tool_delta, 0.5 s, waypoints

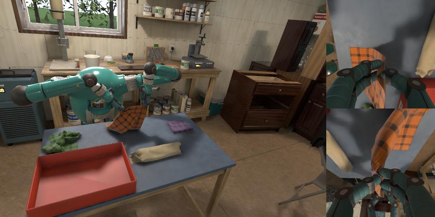R -188 501 914, 62 75 24, -43 7 90, 0, tips 0 -7 144, 12 6 146, -12 5 145. L -58 504 975, -6 99 -10, 42 -7 -90, 0, tips 0 4 143, 12 -5 144, -12 -6 146. Base. Camera 689, 5 46 89, 99 -11 0

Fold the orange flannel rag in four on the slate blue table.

R531456535499507501500t500519489i500485492m500486492 L504545548501501500500t500484490i500513494m500515493 B500500500
